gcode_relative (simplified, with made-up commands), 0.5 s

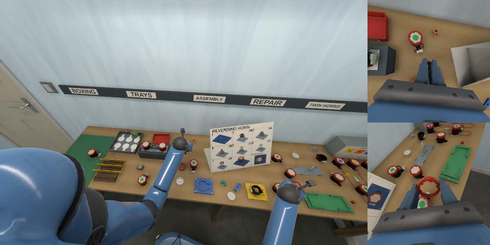R 569 -437 934, 61 -54 -58, -66 -75 0, 52. L 599 185 946, 54 1 -84, 14 -99 7, 11. Base. Head 20 44. Camera 108 28 1673, 68 25 -70, 34 -94 0

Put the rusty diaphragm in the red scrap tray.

T1 G91 G1 X0.0 Y0.0 Z0.0 A0.0 B0.0 C0.0 S43.6
T2 G91 G1 X51.1 Y105.9 Z-0.9 A0.6 B5.7 C10.2 S7.7
